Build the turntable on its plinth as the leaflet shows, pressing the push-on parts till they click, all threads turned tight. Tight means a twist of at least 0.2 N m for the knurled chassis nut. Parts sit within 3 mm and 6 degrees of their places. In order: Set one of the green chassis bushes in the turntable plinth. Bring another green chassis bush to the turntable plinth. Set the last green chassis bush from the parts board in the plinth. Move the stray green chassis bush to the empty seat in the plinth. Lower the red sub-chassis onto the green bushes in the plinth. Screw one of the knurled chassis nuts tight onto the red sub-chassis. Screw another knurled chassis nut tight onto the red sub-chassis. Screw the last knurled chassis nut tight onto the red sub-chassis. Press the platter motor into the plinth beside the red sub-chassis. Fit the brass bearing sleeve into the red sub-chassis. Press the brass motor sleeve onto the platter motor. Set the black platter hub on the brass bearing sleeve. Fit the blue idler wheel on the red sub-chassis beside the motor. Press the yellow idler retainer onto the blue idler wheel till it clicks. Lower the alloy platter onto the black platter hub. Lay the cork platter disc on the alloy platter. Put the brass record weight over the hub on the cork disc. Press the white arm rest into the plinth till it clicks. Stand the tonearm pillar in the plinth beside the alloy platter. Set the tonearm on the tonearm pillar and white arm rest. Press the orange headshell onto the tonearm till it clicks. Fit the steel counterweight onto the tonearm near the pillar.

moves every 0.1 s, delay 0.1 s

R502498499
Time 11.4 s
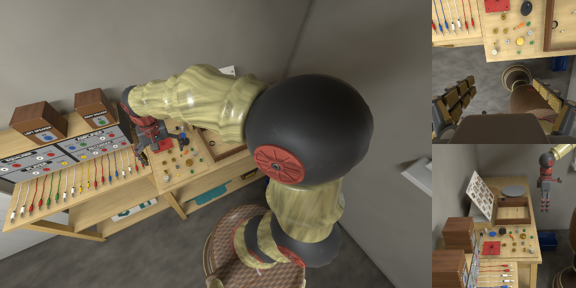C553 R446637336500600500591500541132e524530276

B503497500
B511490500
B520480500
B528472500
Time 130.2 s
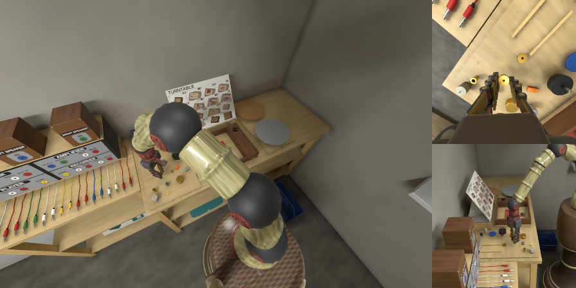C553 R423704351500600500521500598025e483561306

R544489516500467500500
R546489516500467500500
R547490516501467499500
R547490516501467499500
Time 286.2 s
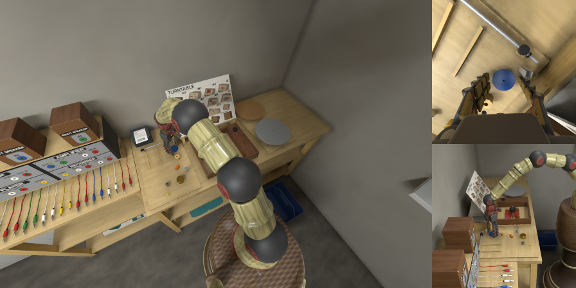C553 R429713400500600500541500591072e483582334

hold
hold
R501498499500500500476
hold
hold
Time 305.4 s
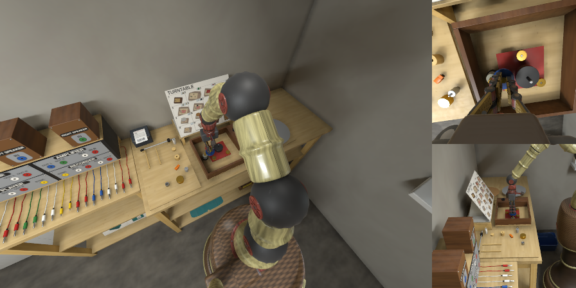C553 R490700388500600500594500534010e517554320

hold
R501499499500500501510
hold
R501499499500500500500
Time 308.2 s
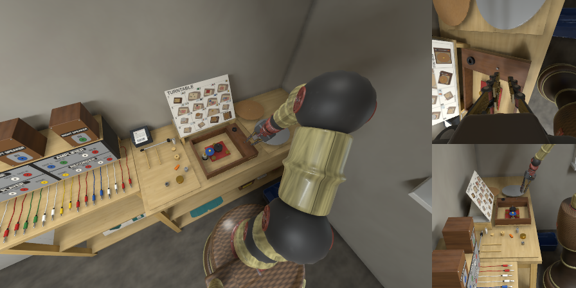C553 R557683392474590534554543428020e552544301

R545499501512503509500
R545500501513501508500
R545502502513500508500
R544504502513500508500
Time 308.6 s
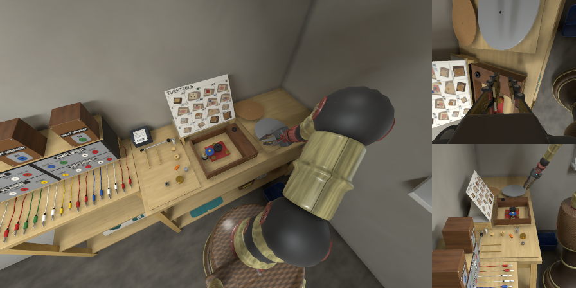C553 R577683394463578551545563436020e565552301

R544505503513500508500
R543507503513501508500
R541510503513501508500
R538513504513501508500
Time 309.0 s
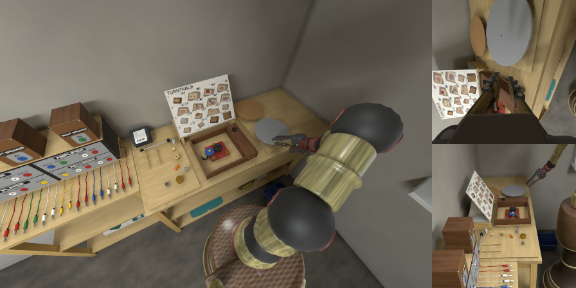C553 R596687396453561564535579450020e581564305

R535516505513501508500
R531519505513500509500
R528521506513500509500
R524524506513501509500
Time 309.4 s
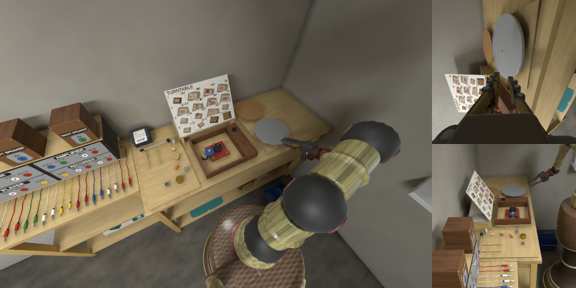C553 R610696399446541573524591466020e599584310

R521526507513502508500
R517525507512501508500
R514523506512501508500
R510519505511501507500
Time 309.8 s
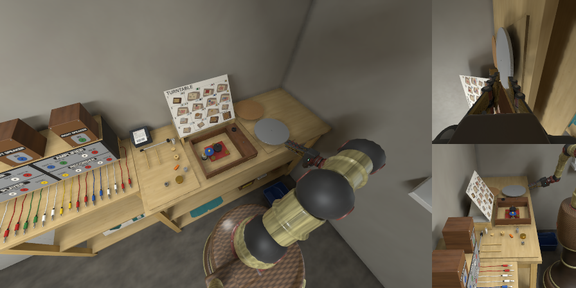C553 R619707402442520579511598484020e611607313

R506513503509501506500
R503506502506501504500
R501503500504501503500
R500501500
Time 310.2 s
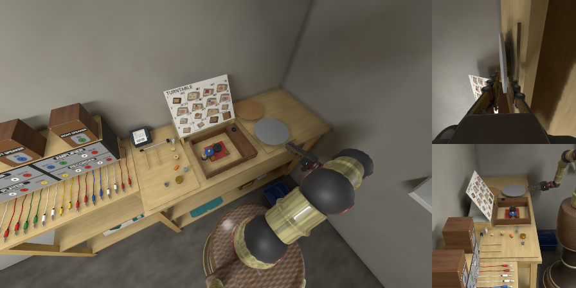C553 R621712403442507581504600494020e615619315

R500501499
hold
R500499499
hold
hold
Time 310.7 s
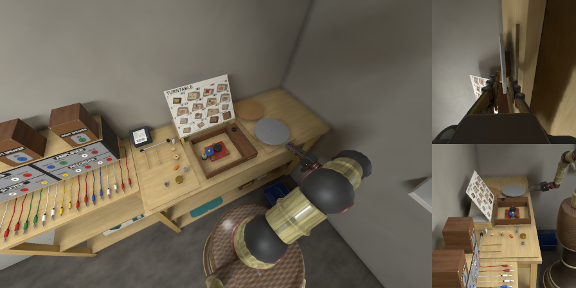C553 R621713403442507581503600494020e615620315

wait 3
R498498498
R497498498
hold
hold
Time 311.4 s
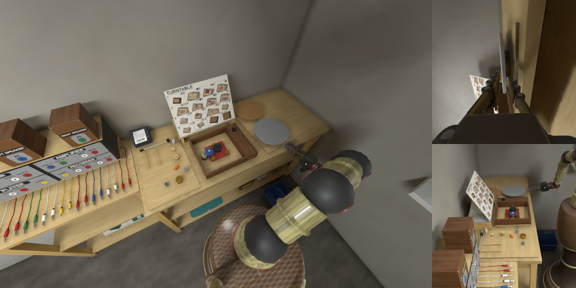C553 R621713403442507581503600494020e615620315

hold
R496498504
R491499510501500499500
R487500514
R487500516
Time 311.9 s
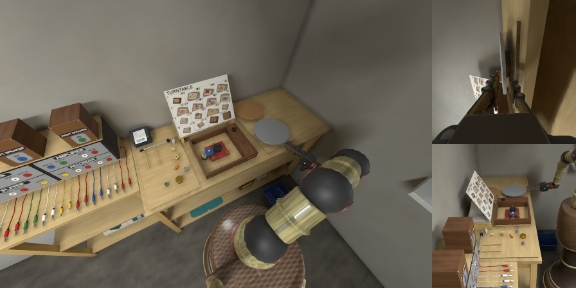C553 R618713407442507581504600494020e613620318

R487499516
R488499515
R490499513
R492499510
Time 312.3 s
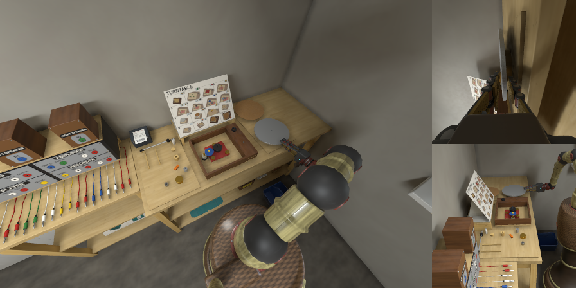C553 R613714414442507581504600495020e610621322

R495499505
R497498501
hold
hold
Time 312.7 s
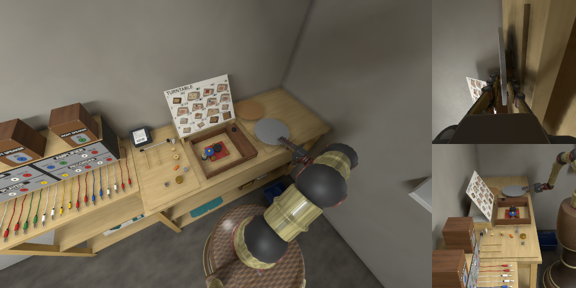C553 R611714416442507581504600495020e609621323

hold
R499498499500500500480
hold
hold
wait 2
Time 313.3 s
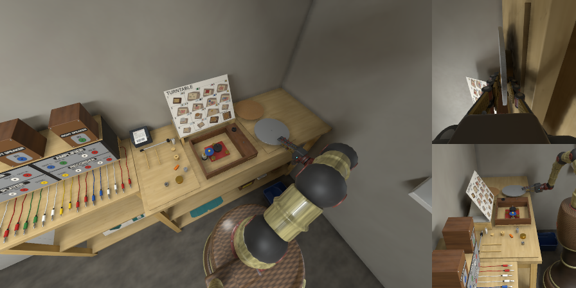C553 R611714416442507581504600495014e609621323

hold
hold
hold
hold
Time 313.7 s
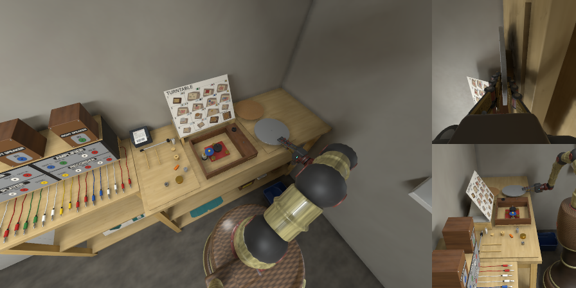C553 R611714416442505581503600496011e609622323

hold
hold
hold
R500495498
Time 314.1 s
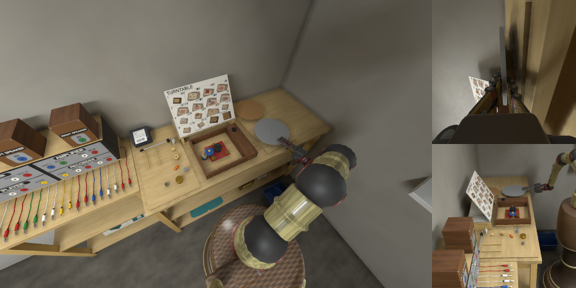C553 R611713416442503581502600498010e609623323

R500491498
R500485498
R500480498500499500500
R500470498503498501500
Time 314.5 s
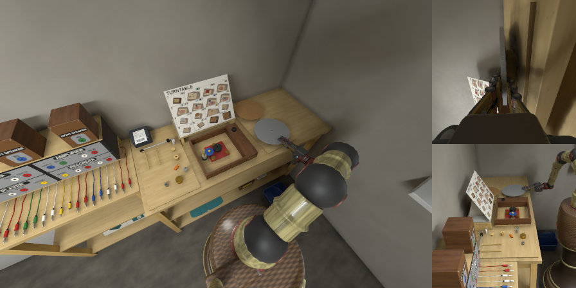C554 R611710416442507581504600494010e608616322

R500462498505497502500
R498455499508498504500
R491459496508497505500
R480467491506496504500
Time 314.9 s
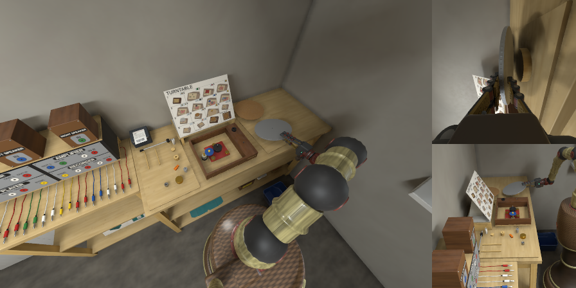C554 R610696415439504579502600496022e606607320

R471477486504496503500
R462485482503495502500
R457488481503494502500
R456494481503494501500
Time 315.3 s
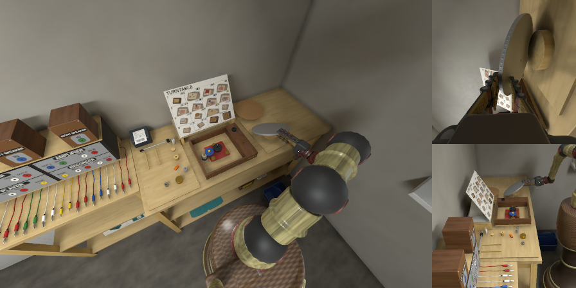C554 R596689409435501576500600499023e600598319

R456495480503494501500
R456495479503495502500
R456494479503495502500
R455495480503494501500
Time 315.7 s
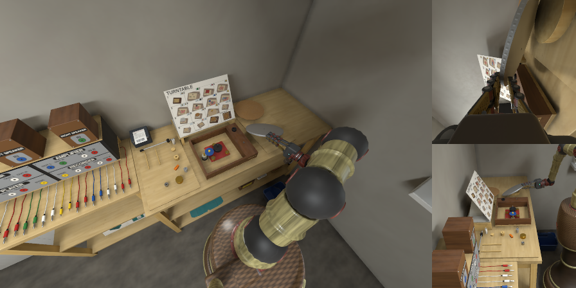C554 R577688401430501571499600499017e593593318

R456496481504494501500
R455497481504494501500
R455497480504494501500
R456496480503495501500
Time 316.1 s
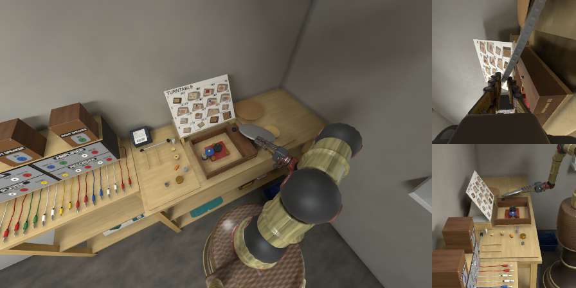C553 R558688393425499566498600500013e586590319

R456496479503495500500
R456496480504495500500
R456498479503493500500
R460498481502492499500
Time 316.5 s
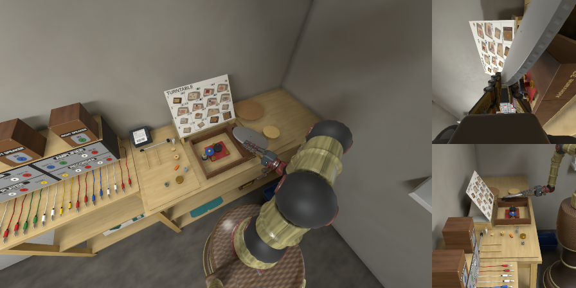C553 R540687385421497562496600501013e578589320

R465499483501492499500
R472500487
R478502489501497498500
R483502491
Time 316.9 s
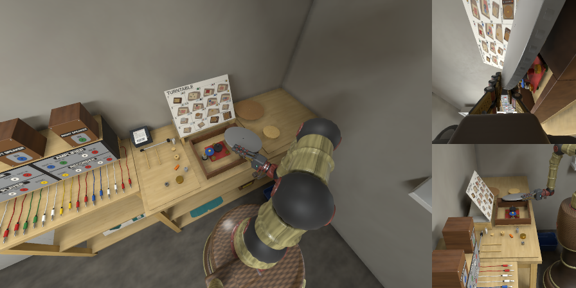C553 R526688379417496556496600501011e573589322

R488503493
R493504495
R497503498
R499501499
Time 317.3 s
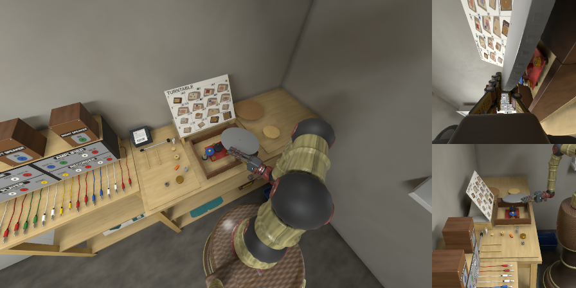C553 R522691377417496555496600502011e572591324

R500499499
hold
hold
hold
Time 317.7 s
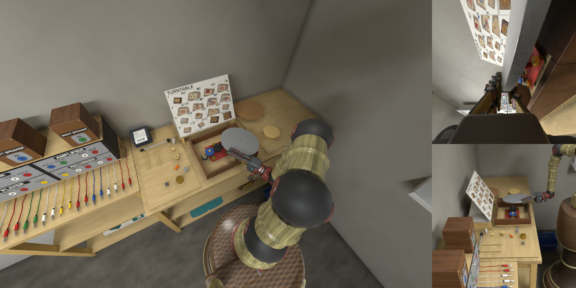C553 R522691377417496555496600502010e572592324

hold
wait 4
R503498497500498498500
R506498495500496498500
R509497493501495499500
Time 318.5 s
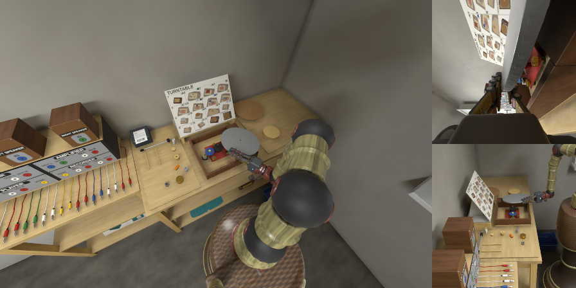C553 R524692376415496552497600502010e574592323

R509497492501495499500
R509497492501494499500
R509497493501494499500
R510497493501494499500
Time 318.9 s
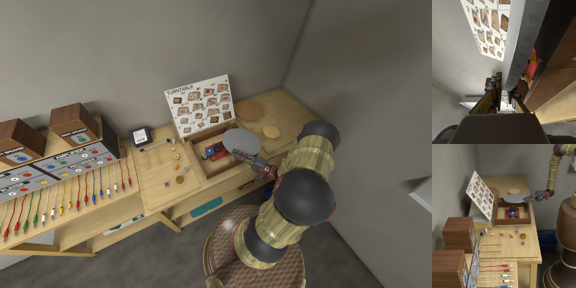C553 R528692373411496545496600501010e578593323

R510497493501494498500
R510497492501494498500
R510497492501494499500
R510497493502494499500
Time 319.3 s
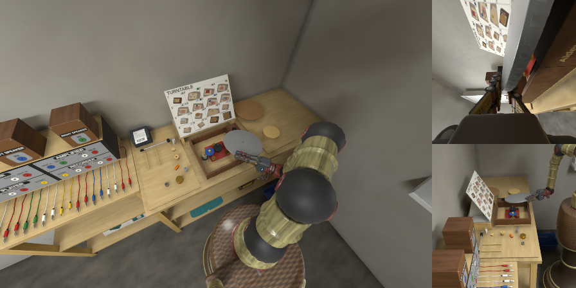C553 R533692371407497537496600500011e582593322

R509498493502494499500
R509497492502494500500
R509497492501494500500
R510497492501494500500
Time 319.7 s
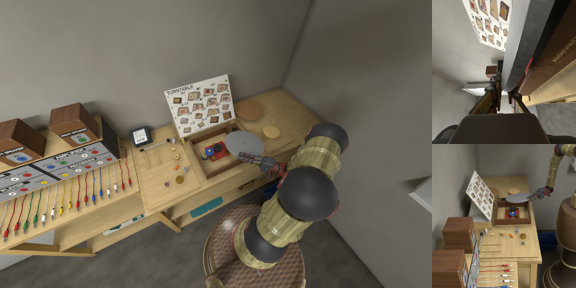C553 R537692368404496528496600500011e585595323

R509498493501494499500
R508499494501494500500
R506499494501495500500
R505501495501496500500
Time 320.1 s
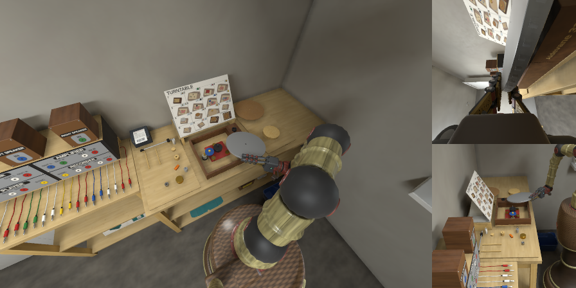C553 R541692366402496520496600500010e587597323

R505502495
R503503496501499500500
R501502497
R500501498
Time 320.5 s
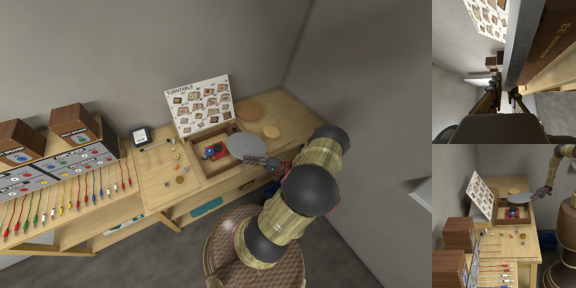C553 R543694365402496517496600500010e588599324

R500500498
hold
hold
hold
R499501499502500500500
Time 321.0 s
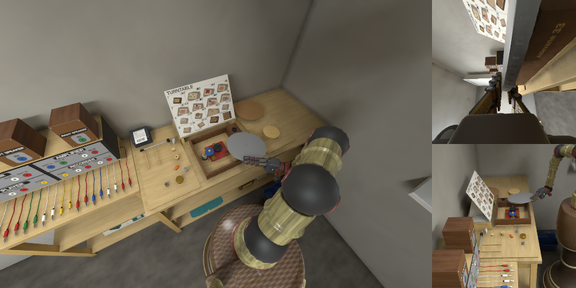C553 R543695365402496517496600500010e589600324

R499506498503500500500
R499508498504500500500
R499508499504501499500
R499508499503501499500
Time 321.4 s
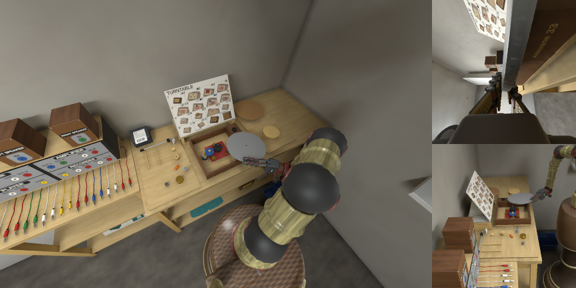C553 R543698364402495517495600504010e590604326

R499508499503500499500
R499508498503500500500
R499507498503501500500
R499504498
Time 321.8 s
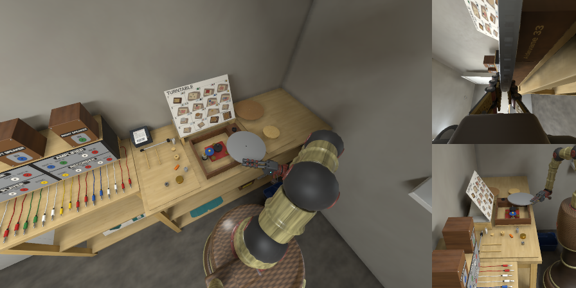C553 R543703364402494517495600508010e590608327

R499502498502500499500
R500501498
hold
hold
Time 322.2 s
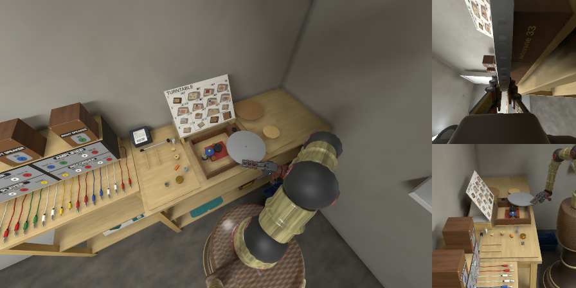C553 R543705364402495517496599510009e591609327

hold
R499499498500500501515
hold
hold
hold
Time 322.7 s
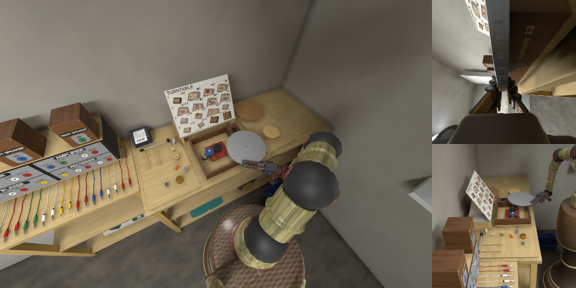C553 R542705364402494517496599510009e591610327

hold
hold
hold
hold
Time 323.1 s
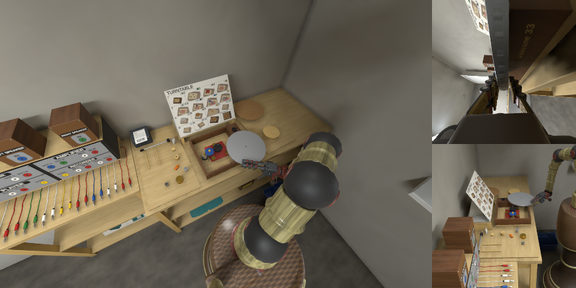C553 R542705364402494517495599510025e591610327

hold
hold
R502498499500502500500
R506498499500505500500e503501493
R510499499499508501500e506502490
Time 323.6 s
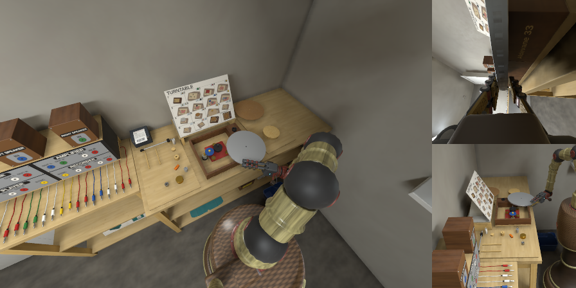C553 R544704364402494521496599510024e591609325

R513499500499510501500e509502489
R516499502500512501500e510501488
R517499503500514501500e509501486
R517499504499515501500
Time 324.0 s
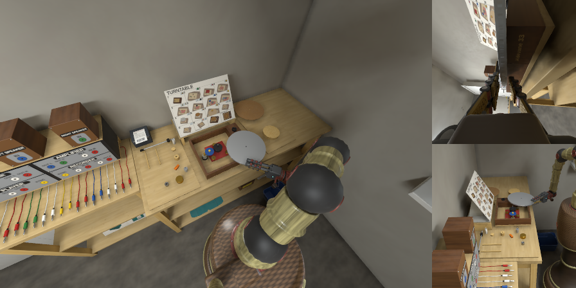C553 R550705366408492538495599509025e595610320

R517498505499515501500
R516499506499514501500
R515499507499514501500
R514498507500513501500
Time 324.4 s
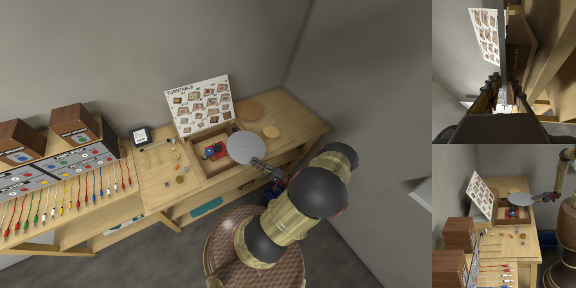C553 R558705369418491557496600509025e598609315

R512498507500512501500
R510498506500510501500
R508498505500508501500
R505498503500506500500
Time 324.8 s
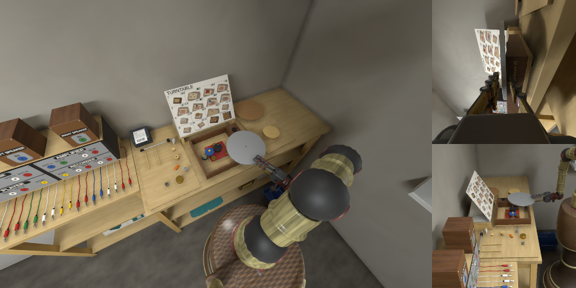C553 R563705372428490569495599509025e599609313

R503499502499504500500
hold
R500498499
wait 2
R499498499501500500476
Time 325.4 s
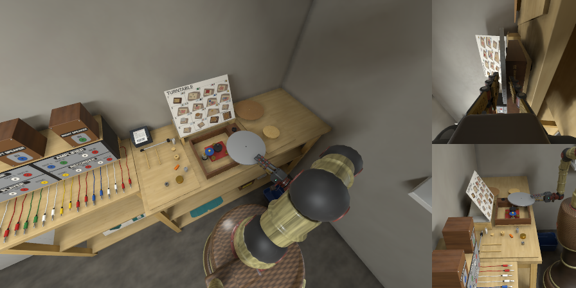C553 R564705373431491571496600509025e599609312

hold
hold
hold
hold
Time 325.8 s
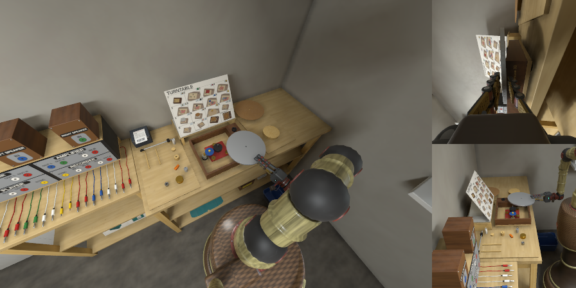C553 R563705373431490571496599509011e599609312

hold
hold
hold
hold
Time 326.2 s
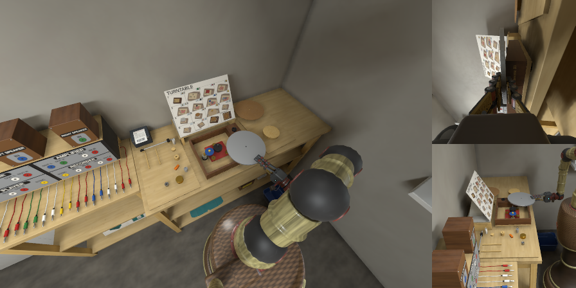C553 R563705373431490571496599509010e599609312

hold
hold
hold
R500494498
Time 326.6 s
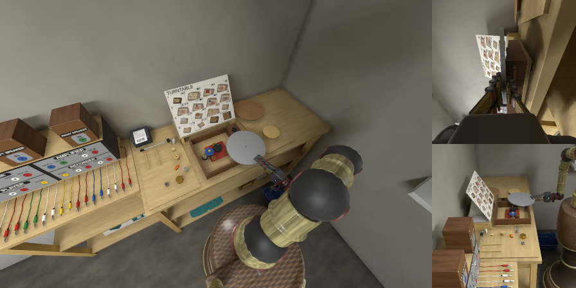C553 R563705373431491571496599509010e599609312

R500491498
R500488499
R500487499501500501500
R500483499501499502500
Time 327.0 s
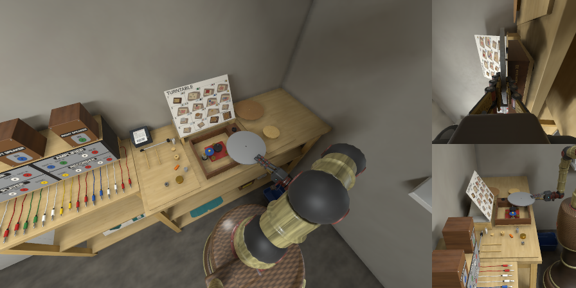C553 R563702373431495572499600505010e597603310

R500480500502499502500
R501477500502499502500
R501477500502499503500
R501480500503498503500
